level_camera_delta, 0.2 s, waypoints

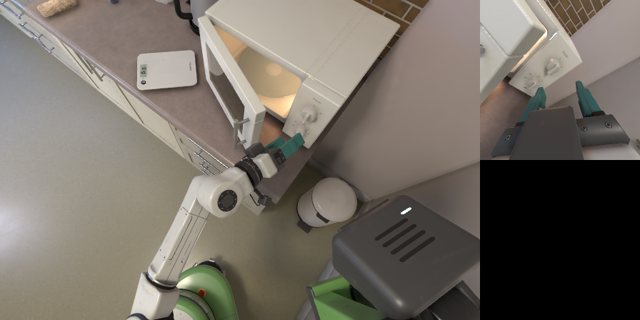R 141 534 255, 75 14 65, 42 -86 -29, 61. Camera 1659, 3 93 36, 100 -4 0

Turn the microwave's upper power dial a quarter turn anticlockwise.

R521508509499489485500
